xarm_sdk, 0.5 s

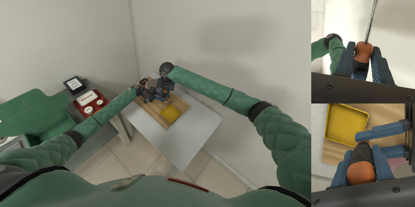R 711 -11 983, 0 -1 -100, 17 98 -1, 29. L 711 -8 949, -18 -98 -6, 98 -18 0, 26. Base. Head 5 53. Camera 139 7 1660, 59 5 -81, 8 -100 0
right.set_servo_cartesian([711.4, -11.2, 983.2, -179.6, -0.1, 170.0])
right.set_gripper_position(225)
left.set_servo_cartesian([711.0, -7.7, 949.0, 179.4, 86.7, 79.0])
left.set_gripper_position(202)
base.move(0.0, 0.0, 0.0)
head.move(4.7, 53.5)

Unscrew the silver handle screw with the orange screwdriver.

right.set_servo_cartesian([711.4, -11.0, 983.6, -179.5, -0.1, 170.0])
right.set_gripper_position(0)
left.set_servo_cartesian([711.1, -7.0, 948.8, 179.1, 86.8, 78.8])
left.set_gripper_position(356)
head.move(4.6, 53.4)
